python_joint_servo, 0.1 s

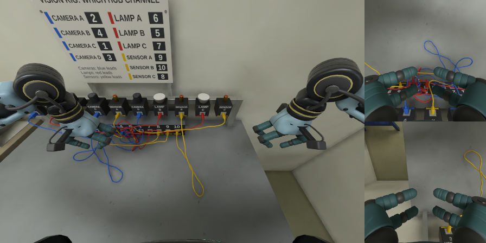R joints 86 79 -67 129 -77 105 142, 353 -288 235, 0 1 -100, 0 100 1, 25, tips 19 -21 109, 19 21 109, -19 21 109, -19 -20 109. L joints 90 78 -73 130 -78 102 141, 355 279 224, 0 -2 -100, 2 100 -2, 25, tips 19 21 109, 19 -21 109, -19 -21 109, -19 21 109. Torso joints 733. Base. Head 0 47. Camera 132 0 573, 68 0 -73, 0 -100 0
right.servo_j([1.509, 1.380, -1.163, 2.250, -1.350, 1.841, 2.471])
right.gripper.move(0.025)
right.move_thumb(0.019, -0.021, 0.109)
right.move_index(0.019, 0.021, 0.109)
right.move_middle(-0.019, 0.021, 0.109)
right.move_ring(-0.019, -0.020, 0.109)
left.servo_j([1.577, 1.370, -1.271, 2.264, -1.366, 1.788, 2.466])
left.gripper.move(0.025)
left.move_thumb(0.019, 0.021, 0.109)
left.move_index(0.019, -0.021, 0.109)
left.move_middle(-0.019, -0.021, 0.109)
left.move_ring(-0.019, 0.021, 0.109)
torso.move(0.733)
base.move(0.000, 0.000, 0.000)
head.move(0.000, 0.815)

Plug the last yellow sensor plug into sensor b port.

right.servo_j([1.509, 1.378, -1.164, 2.248, -1.353, 1.842, 2.470])
right.move_ring(-0.019, -0.021, 0.109)
left.servo_j([1.565, 1.497, -1.256, 2.260, -1.367, 1.809, 2.354])
